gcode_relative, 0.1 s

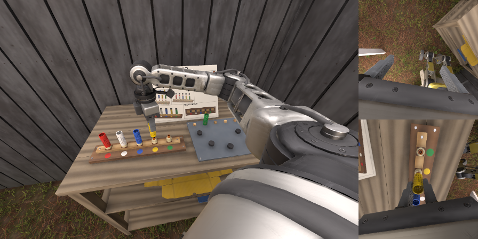R 438 -230 117, 0 0 -100, -96 27 0, 23. L 340 331 319, 0 0 -100, 0 -100 0, 110. Base. Head -44 38. Camera 102 -60 435, 57 -54 -62, -69 -72 0

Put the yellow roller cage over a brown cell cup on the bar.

T1 G91 G1 X-0.6 Y-0.5 Z-6.1 A0.0 B0.0 C0.0 S20.2
